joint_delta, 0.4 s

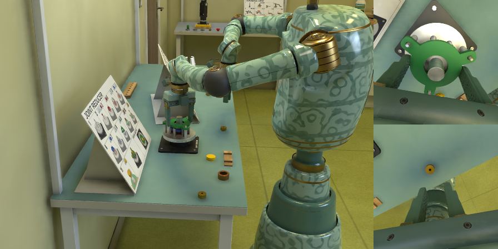R joints 89 45 -101 132 -134 99 -109, 330 -161 960, 0 -1 -100, -22 -98 1, 29. L joints 78 12 -86 76 106 -103 40, 503 26 922, 0 -2 -100, -84 -55 1, 83. Torso joints 369. Base. Camera 307 1572 1538, 10 -92 -37, -99 -11 2

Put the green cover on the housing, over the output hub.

L499499500498499500499515
